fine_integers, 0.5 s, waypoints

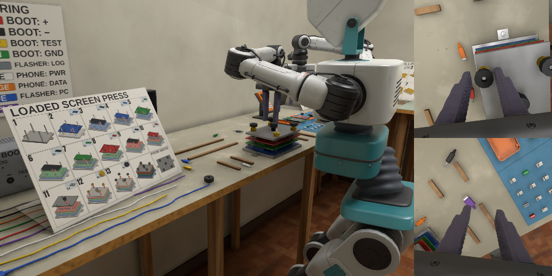R 341 -303 146, 0 0 -100, -78 -63 0, 40. L 368 -84 104, 0 0 -100, -98 20 0, 38. Base. Camera -136 1072 390, 56 -78 -28, -82 -58 -1
34112,-30347,14641,28351,-13500,31,4050,36841,-8435,10384,-19836,24355,20,3833,0,0,0

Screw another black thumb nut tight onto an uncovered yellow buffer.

34095,-30359,14641,28352,-13500,33,4050,36763,-8398,10416,-30025,9220,-4,3832,0,4,-4
